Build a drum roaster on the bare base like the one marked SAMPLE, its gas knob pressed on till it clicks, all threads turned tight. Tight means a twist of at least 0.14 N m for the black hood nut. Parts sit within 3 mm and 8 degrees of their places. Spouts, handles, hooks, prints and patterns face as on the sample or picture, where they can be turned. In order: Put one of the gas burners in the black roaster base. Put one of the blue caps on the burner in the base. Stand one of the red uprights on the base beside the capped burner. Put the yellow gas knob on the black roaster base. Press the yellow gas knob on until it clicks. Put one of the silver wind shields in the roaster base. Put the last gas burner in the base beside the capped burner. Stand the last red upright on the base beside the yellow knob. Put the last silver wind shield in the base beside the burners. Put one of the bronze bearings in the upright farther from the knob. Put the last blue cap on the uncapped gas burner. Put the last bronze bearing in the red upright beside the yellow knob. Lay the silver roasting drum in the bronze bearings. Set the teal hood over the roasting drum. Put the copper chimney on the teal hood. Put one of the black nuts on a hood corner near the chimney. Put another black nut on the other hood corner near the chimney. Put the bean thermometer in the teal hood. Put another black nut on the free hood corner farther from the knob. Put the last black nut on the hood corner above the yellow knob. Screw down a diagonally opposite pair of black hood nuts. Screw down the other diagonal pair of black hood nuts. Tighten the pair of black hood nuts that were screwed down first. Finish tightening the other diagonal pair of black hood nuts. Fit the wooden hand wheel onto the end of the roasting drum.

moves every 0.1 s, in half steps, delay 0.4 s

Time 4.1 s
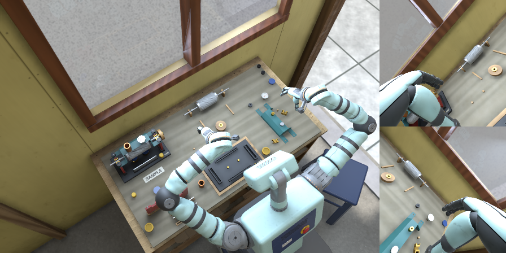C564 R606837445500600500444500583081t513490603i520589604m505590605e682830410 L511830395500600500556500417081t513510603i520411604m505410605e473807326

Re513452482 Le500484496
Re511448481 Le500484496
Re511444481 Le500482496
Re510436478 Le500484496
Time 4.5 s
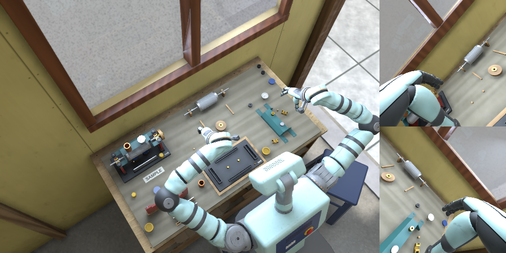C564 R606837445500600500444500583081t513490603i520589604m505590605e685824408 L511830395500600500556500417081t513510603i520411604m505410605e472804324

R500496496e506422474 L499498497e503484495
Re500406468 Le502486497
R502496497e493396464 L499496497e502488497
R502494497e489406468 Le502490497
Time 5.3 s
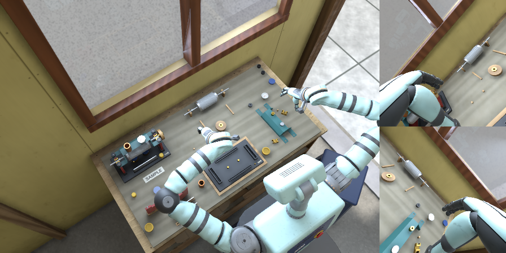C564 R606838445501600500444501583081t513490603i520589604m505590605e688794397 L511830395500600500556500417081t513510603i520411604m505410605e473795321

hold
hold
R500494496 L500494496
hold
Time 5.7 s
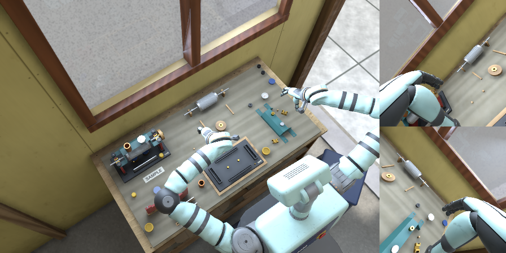C564 R607837445500600500444500583081t513490603i520589604m505590605e686784394 L511830395500600500556500417081t513510603i520411604m505410605e473793321

R503490499501500503500
R503478515502498513500
R506468538504496525500e531584523
R506462569508496537500e531604527
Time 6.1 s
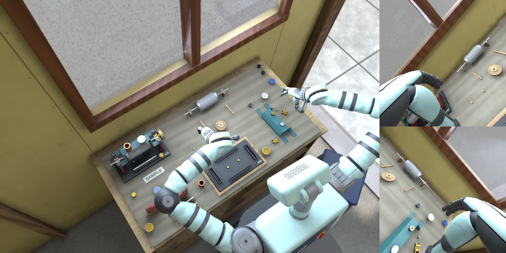C564 R606837445500600500444500583081t513490603i520589604m505590605e686784394 L511830395500600500556500417081t513510603i520411604m505410605e473793321

R506460589511494545500e513588526
R493468584511490541500e493572533
R475482567510490534500e478576542
R451494541507486523500
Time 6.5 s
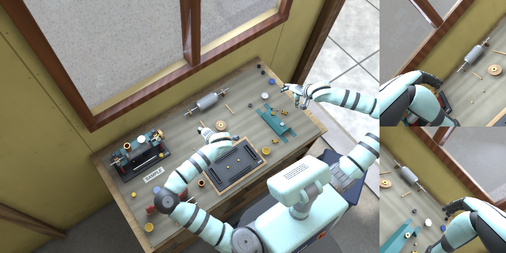C564 R606834450490600501443494582081t513490603i520589604m505590605e690794396 L511830395500600500556500417081t513510603i520411604m505410605e473793321

R429500514505480512500
R407504485502474501500
R396504460501470491500
R396502437501466482500
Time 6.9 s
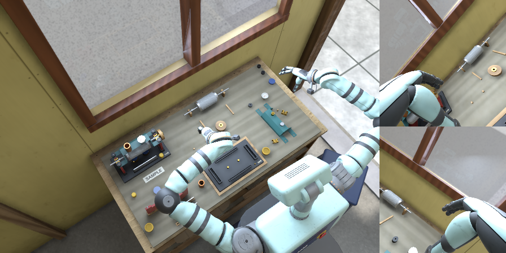C564 R604828468461592505443472577081t513490603i520589604m505590605e690812403 L512830395500600500556500417081t513510603i520411604m505410605e473793321

R401502417503464474500
R416500402508466463500
R435498397512468456500
R461496417512476460500
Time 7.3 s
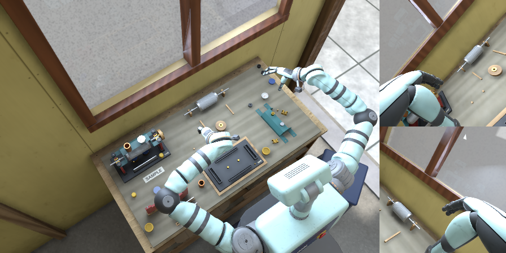C564 R584829467459591498430470565081t513490603i520589604m505590605e677822415 L511830395500600500556500417081t513510603i520411604m505410605e473793321

R481496445510486471500
R493496473505494487500
R501496491
R503498499500500500500
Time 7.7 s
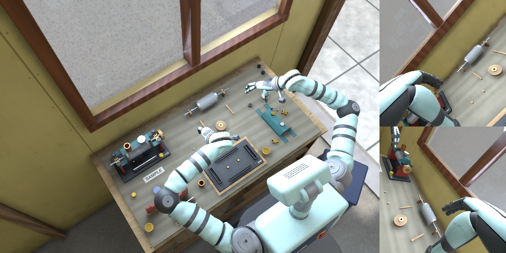C564 R567831447486599496410490543081t513490603i520589604m505590605e660818423 L511830395500600500556500417081t513510603i520411604m505410605e473793321

hold
R499496497 L499498495t500497501i500506501m500503500
L490498485t500492501i500512501m500509500
L482500476t500489501i500513501m500512500
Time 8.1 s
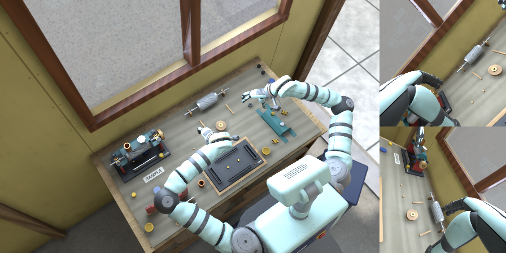C564 R564831440500600500407500537081t513490603i520589604m505590605e654814425 L511830395500600500556500417081t513510603i520411604m505410605e473793321

L471502462t500488500i500505500m500512500
L460506449500498500500t500496500i500504500m500505500
L448508435500494500500t500496500m500504500
L439508425500492500500t500495500i500504500m500503500
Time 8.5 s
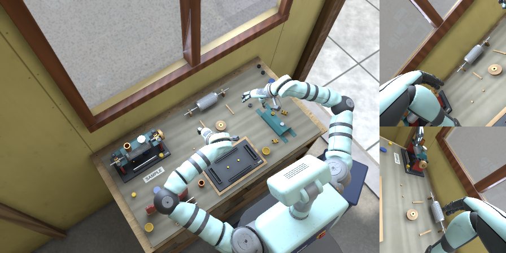C564 R564831440500600500407500537081t513490603i520589604m505590605e654814425 L510830394500600500556500417080t513508604i520417605m505413605e473793319

L437510422500492500500t500486500i500507500m500507499
L438512420498492499500t500496500i500502500m500502500
L436512419498492499500t500503500i500498500m500499500
L435512421499492502500
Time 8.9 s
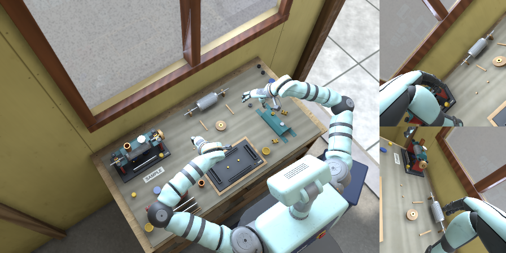C564 R564831440500600500407500537081t513490603i520589604m505590605e654814425 L502832384500600500557500418062t513498605i520425605m505424605e467794306

L437514422499492502500t500505500
L437516422498492499500
L437518422498492499500
L439522423499492502500
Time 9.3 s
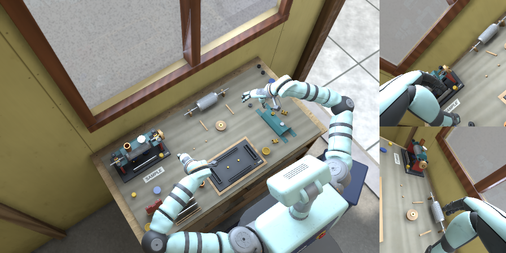C564 R564831440500600500407500537081t513490603i520589604m505590605e654814425 L488835366501600501562500422051t513491605i520428606m505428605e464796283

L439524423499490502500
L439526425500490500500
L441534426500492500500
L442542429500492500500
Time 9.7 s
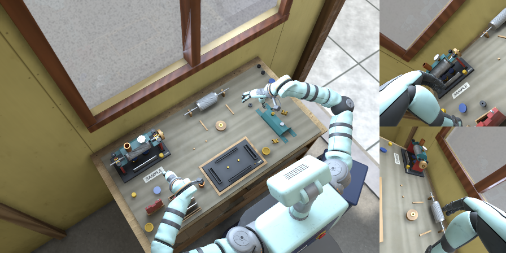C564 R564831440500600500407500537081t513490603i520589604m505590605e654814425 L473839349501600500566500425058t513496605i520425606m505426605e471794258

L446550434500492500500
L450560439499492502500
L460572446499492502500e500506496
L469580459500492500500e487514506
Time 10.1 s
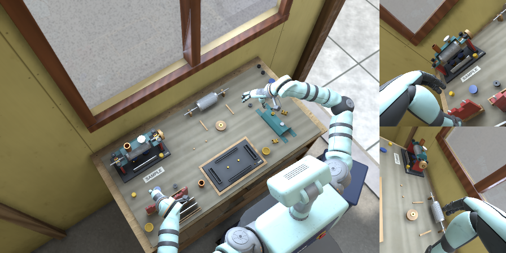C564 R564831440500600500407500537081t513490603i520589604m505590605e654814425 L459846333500600501571500430058t513496605i520425606m505426605e482789242

L478586471500494500500e476518518
L486588480499494502500
L494576490
L499560495
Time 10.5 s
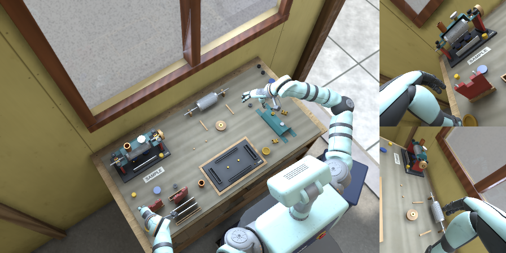C564 R564831440500600500407500537081t513490603i520589604m505590605e654814425 L448861319500600500575500434058t513496605i520425606m505426605e487788238

L502542497500500500500
L503526499
L503512499
L503504499
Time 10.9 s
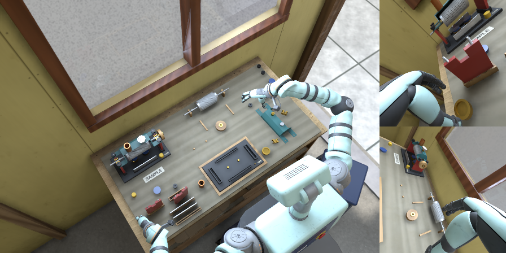C564 R564831440500600500407500537081t513490603i520589604m505590605e654814425 L444880315500600500578500437058t513496605i520425606m505426605e481792242

hold
hold
hold
hold
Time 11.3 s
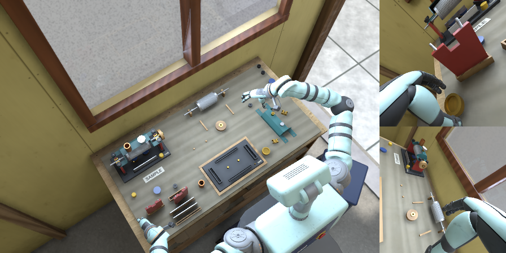C564 R564831440500600500407500537081t513490603i520589604m505590605e654814425 L444887315500600500578500437058t513496605i520425606m505426605e478795245

hold
L501494498
L501492498
L503494499
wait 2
L503498499t500497500i500503500m500503500
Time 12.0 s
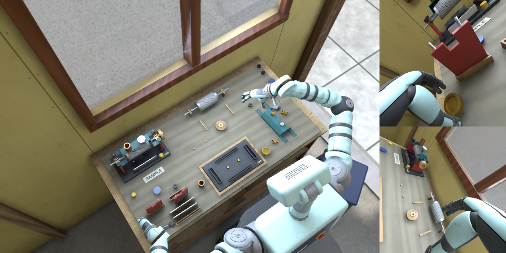C564 R564831440500600500407500537081t513490603i520589604m505590605e654814425 L444887314500600500578500437058t513496605i520425606m505426605e478795245

L503502499t500496500i500504500m500505500
L503506499t500496500i500504500
L501508498t500494500
L501510498t501478497i499511499m500510498
L503508499t500497500i500502500m500502500
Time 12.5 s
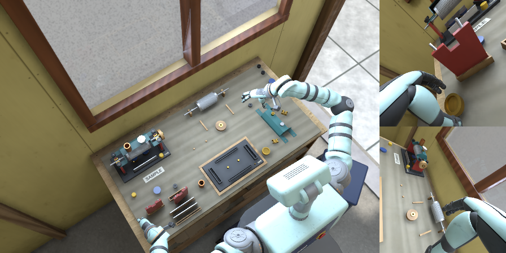C564 R564831440500600500407500537081t513490603i520589604m505590605e654814425 L444887314500600500578500437057t513496605i520426606m505426605e478795245

L503508499t500503500i500499500m500498501
L503508499t499510500m500495501
L502508501499500502500
L502506501t500503500
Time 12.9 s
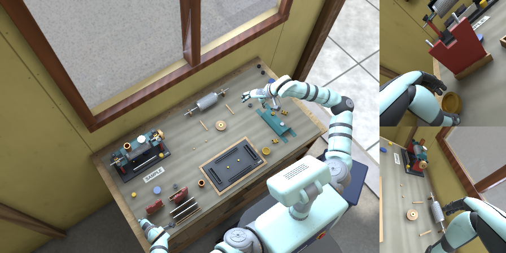C564 R564831440500600500407500537081t513490603i520589604m505590605e654814425 L444889315500600500578500437043t513488605i520431605m505432605e477796246

hold
hold
hold
L501496498t500499500
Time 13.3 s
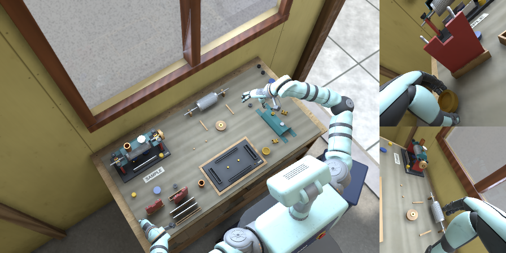C564 R564831440500600500407500537081t513490603i520589604m505590605e654814425 L444892315500600500578500437047t512491604i520431605m505430605e476797247

L500496500
L499496502
hold
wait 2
Rt500505501i500492501m500494500 Lt500495500i500505500m500505500
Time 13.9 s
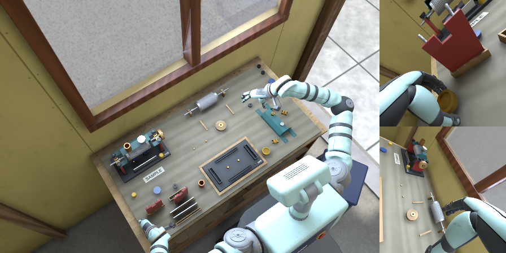C564 R564831440500600500407500537081t513490603i520589604m505590605e654814425 L444892315500600500578500437048t513491604i520430605m505430605e475797248

Rt500511501i500486501m500489500
Rt500511501i500486501m500488500 Lt500495500m500505500
Rt500512500i500495500m500488500 Lt500496500i500505500m500505500
Rt500505500i500496500m500495500 Lt500496500i500505500m500505500
Rt500505500m500495500 Lt500501500i500505500m500505500
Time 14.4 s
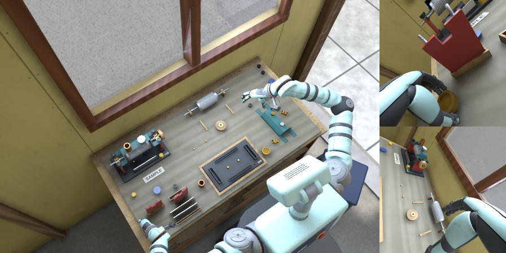C564 R564831440500600500407500537081t513492604i520585605m505587605e654814425 L444892315500600500578500437044t513489605i520432605m505432605e475797248

Rt500504500m500498500 Lt500498500i500501500m500501500
Rt500502500 Lt501492499i500503499m500502499
Rt500504500i500499500m500498500 Lt501485498i500504499m500504499
Rt500499500m500499500 Lt501485497i500505499m500505498
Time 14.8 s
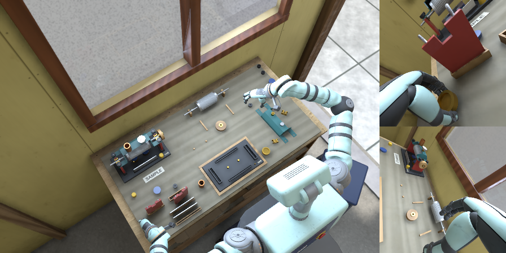C564 R564831440500600500407500537058t513504605i520574606m505575605e654814425 L444892315500600500578500437036t513486605i520437606m505437606e475797248

R505498503t500499500 L503490499t501485497i499508499m500507498
R510500511 L503476499m500508498
R516502521 L503458499500502500500
R521502531500504500500 L506440501500506500500
R527504541500508500500 L514422508500514500500
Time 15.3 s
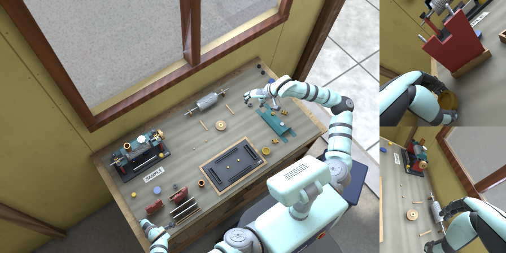C564 R564831440500600500407500537052t513507605i520572606m505572605e654814425 L444892315500600500578500437034t513484605i520438605m505438605e475797248

R533508551500514500500 L523408516500524500500
R539512560502518501500 L536408526500532500500e530480476
R542514566502522501500 L554418538500536500500
R540514570500524500500 L569434549500538500500
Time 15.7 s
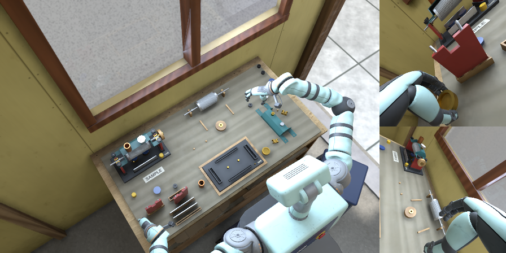C564 R567832445500600500408500538054t513506605i520572606m505572605e656815425 L444884315500600500577500436033t513484604i520438606m505438605e479794244

R540516570500522500500 L576450556501538498500
R540516570501522498500 L580464561501536498500
R541516568501524498500 L584476563500536500500
R541518568502524501500 L586482564500538500500
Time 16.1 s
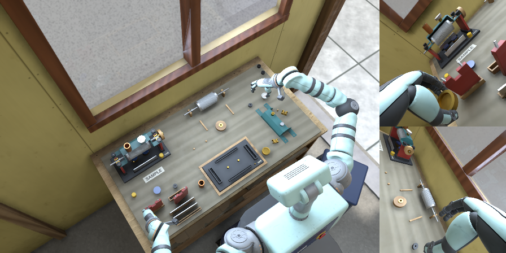C564 R574835458500600500413500550054t513506605i520572606m505572605e660816423 L452866321500600500561500420033t513484604i520438606m505438605e486789239

R541522568502522501500 L587488562501538498500
R540524567503522499500 L588492563501536498500
R539528564501524498500 L588496563501536498500
R537532563501524498500 L586498564501536498500
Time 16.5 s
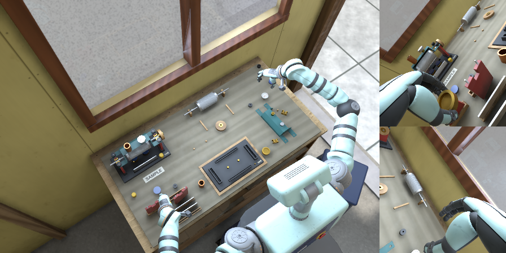C564 R583839473500600499423501564054t513506605i520572606m505572605e661817423 L469858334499600499536500407033t513484604i520438606m505438605e482790243

R536536561502522501500 L586502564503536499500e455534597
R534542557502522501500 L587504562502536501500e464530609
R532550553503524499500 L587506562500536500500
R527558546503524499500 L585510561501536498500
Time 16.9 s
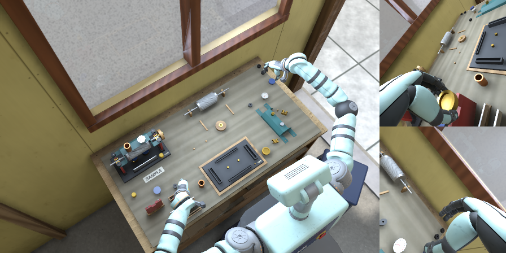C564 R592845489500600499436500576054t513506605i520572606m505572605e659820423 L488857348500600499509499400033t513484604i520438606m505438605e471796256

R522564538500524500500 L583514560501536498500
R518570529500522500500 L583522560501536498500
R512574519503522499500 L581530559503538499500
R507574511503518499500 L574540555502534501500
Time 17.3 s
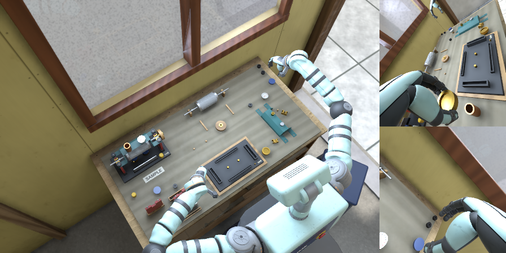C564 R599855502500600500450500586054t513506605i520572606m505572605e655824425 L507858363499600499481499402033t513484604i520438606m505438605e463804279

R505568507503512499500 L567554548500526500500
R503558502500506500500 L552564535501516498500
R501548498500502500500 L530566520
R500536496 L512556507
